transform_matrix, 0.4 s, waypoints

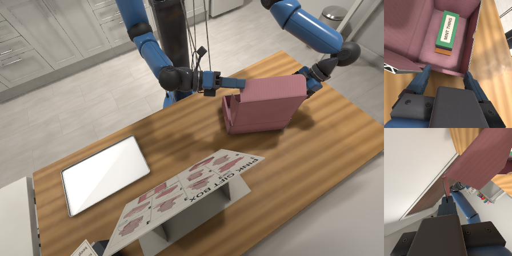R 530 -41 260, 53 84 -11, -54 24 -80, 2. L 571 190 89, -20 -51 -84, -94 34 2, 81. Base. Camera 811 -344 692, -45 19 -87, 49 87 -6
right matrix: 0.650 -0.544 0.531 0.530 -0.484 0.243 0.841 -0.041 -0.586 -0.803 -0.106 0.260; gripper: 0.002
left matrix: -0.273 -0.941 -0.202 0.571 -0.790 0.339 -0.511 0.190 0.549 0.020 -0.836 0.089; gripper: 0.081
base: 0.000 0.000 0.000

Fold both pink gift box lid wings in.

right matrix: 0.630 -0.558 0.541 0.531 -0.498 0.244 0.832 -0.043 -0.596 -0.793 -0.125 0.254; gripper: 0.000
left matrix: -0.328 -0.923 -0.200 0.578 -0.776 0.384 -0.501 0.190 0.539 -0.009 -0.842 0.095; gripper: 0.068
